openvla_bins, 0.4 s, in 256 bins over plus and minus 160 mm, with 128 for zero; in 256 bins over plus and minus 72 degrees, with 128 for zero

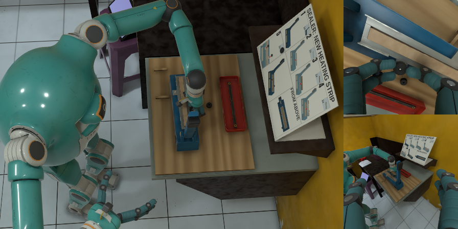R -116 208 1315, 53 -56 63, 82 54 -21, 126, tips 0 -75 146, 12 74 147, -12 74 147. L 84 -21 1943, -2 45 89, -49 -79 38, 16, tips 0 17 129, 12 -16 131, -12 -16 131. Base. Camera 1816, 2 -45 -89

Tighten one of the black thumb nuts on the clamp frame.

128 128 128 128 128 128 255 128 128 128 128 128 128 128 128 128 128 128 126 129 118 108 51 128 132 129 128 123 129 128 123 129 128 128 128
